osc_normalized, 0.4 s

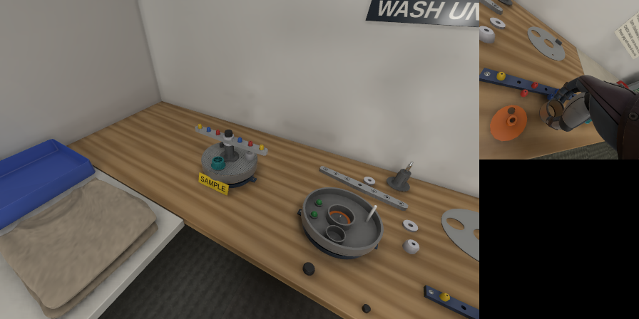R 436 -342 63, 0 0 -100, 87 -49 0, 33, tips 13 16 104, 20 61 105, 6 62 105, -8 34 51, -18 33 46. Base. Camera 123 41 538, 66 41 -63, 52 -85 0

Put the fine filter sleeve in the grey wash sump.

[0.234, 0.461, 0.193, 0.002, -0.004, 0.069, 0.55, 0.000, 0.000, 0.000, 0.000, 0.000, 0.000, 0.000, 0.000, 0.000, 0.003, -0.001, -0.011, -0.002, 0.000, -0.007, 0.000, 0.000, 0.000]
